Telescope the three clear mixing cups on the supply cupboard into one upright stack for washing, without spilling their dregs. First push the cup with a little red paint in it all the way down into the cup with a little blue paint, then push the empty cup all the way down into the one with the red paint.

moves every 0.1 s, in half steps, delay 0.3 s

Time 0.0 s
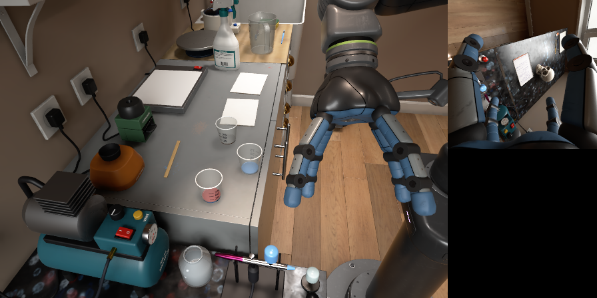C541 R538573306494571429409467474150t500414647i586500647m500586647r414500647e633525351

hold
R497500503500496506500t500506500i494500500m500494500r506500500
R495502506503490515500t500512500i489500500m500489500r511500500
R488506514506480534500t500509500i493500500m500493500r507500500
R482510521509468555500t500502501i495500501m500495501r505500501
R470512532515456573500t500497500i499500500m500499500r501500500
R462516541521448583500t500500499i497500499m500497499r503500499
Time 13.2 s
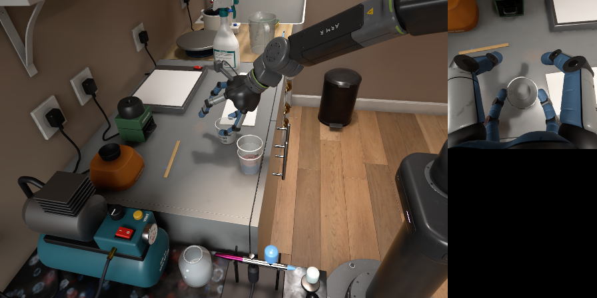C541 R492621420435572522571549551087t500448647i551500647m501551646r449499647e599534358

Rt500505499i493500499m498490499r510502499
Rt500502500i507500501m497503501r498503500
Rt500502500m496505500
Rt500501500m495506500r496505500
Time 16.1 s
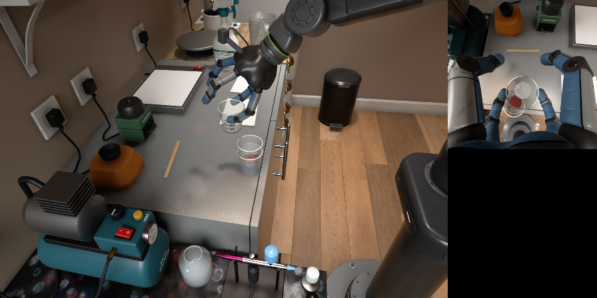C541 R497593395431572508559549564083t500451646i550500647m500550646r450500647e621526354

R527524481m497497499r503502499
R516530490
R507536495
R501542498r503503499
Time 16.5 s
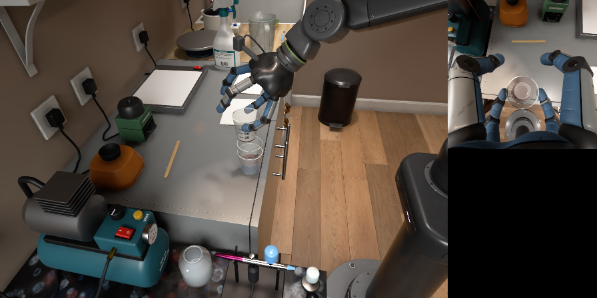C541 R505596389433573507560549563084t500451646i550500647m500550647r451500647e628526349

R500542500
R500540500r503503500
R500534500
R500528500
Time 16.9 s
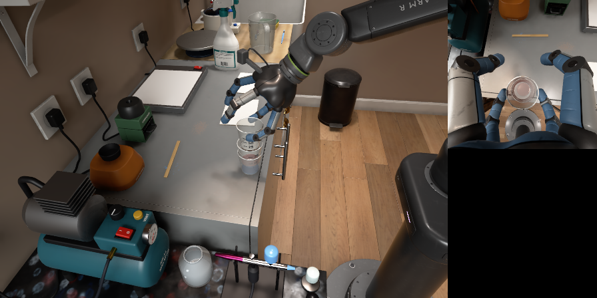C541 R507602388433574507560549563084t500451646i550500647m500550647r450500646e629526350

R501522498
R501516498
hold
hold
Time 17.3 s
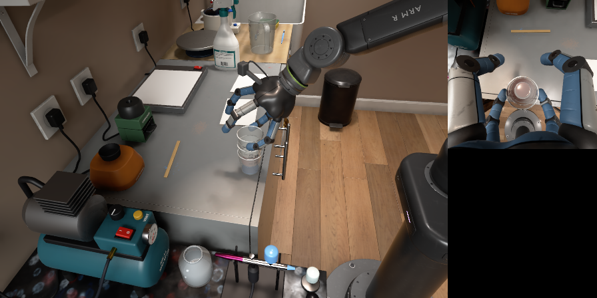C541 R507608388433574507560549563084t500451646i550500647m500550647r450500646e627525354

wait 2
Re496502492
Rr502502500e494506476
Re490512463
Re486516454
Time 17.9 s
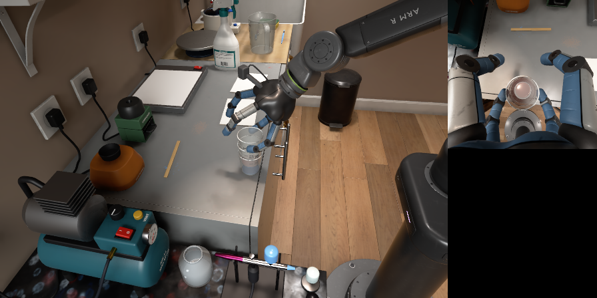C541 R507610388433574507561549563083t500451646i550500647m500550647r451500647e627525355

Re485518453
Re483520449
Re481524448
Re478528445
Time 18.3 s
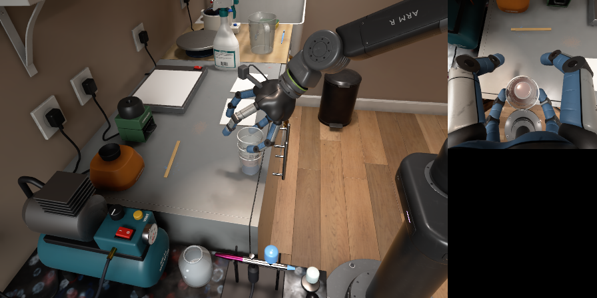C541 R507610388433574507561549563083t500451646i550500647m500550647r451500647e625527349

Re477532444
Re475536442
Re474540444
Rt500495500i504500500m497502500r497503500e476538451
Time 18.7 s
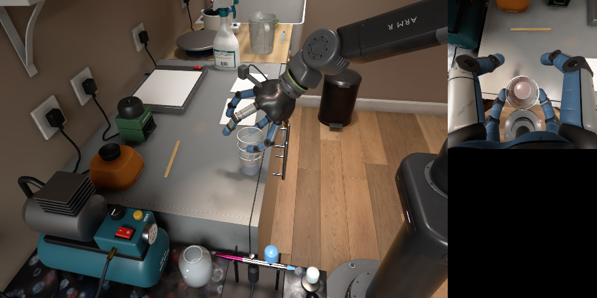C541 R507610388433574507561549563083t500451646i550500647m500549647r451500647e622531339

R500500500t500490500i510500500m497509500r490503500
R500496500t500485500i515500500m497517500r482503500
R500494500t500483500i518500500m500522499r477500499
R500488500t500481500i518500499m502520499r481498499
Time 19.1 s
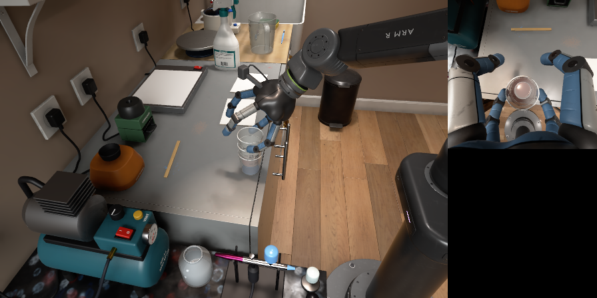C541 R507610388433574507560549563084t500450646i550500647m500550647r450500647e618538329

R500478500t500490500m503512500r489498500
R500460500t500494500
R503438500r499499500
R514422499i501500500
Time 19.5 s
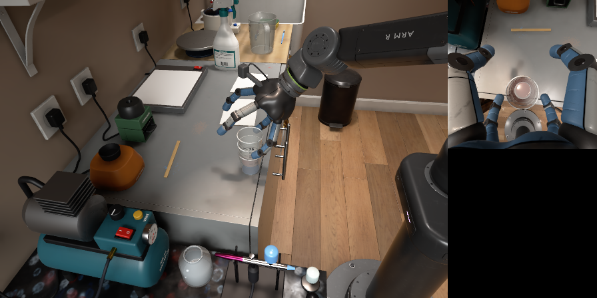C541 R507609388433574507560549563125t500430647i569500647m498571646r428502646e617539327

R537410497
R556414495e541514467
R572428493e533532449
R570448494e516546440
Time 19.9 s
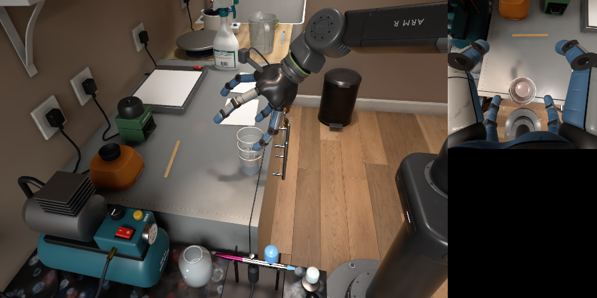C541 R507599388433574507560549563137t500424647i576500646m500576647r424500647e620539326

R558466494e501548446
R538478495e493540462
R521490497e491522479
hold
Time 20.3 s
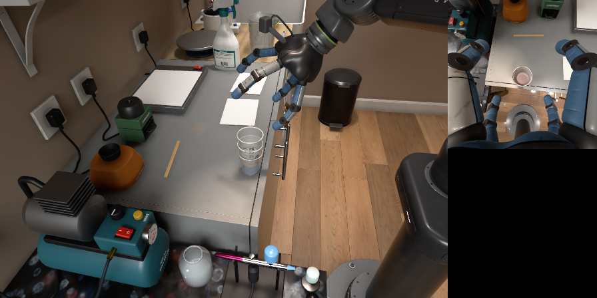C541 R519585387433574507560549563137t500424647i576500646m500576647r424500646e626544318

hold
hold
hold
hold
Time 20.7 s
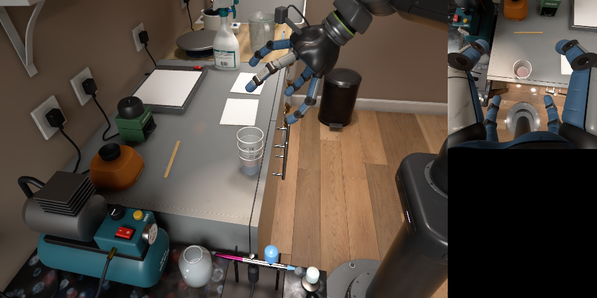C541 R524582386433574507560549563137t500424647i576500646m500576647r424500646e625549313

hold
hold
hold
hold
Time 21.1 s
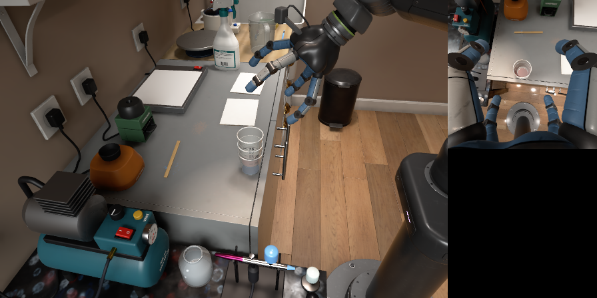C541 R524582386433574507560549563137t500424647i576500646m500576647r424500646e625549313

hold
hold
hold
hold
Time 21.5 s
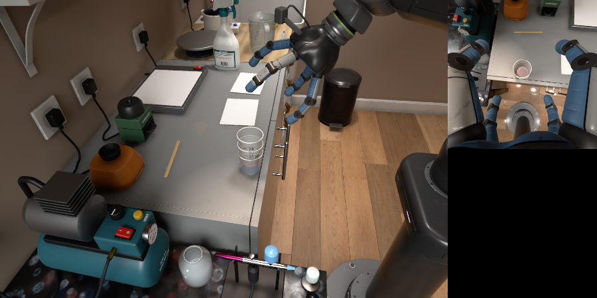C541 R524582386433574507560549563137t500424647i576500646m500576647r424500646e625549313

done
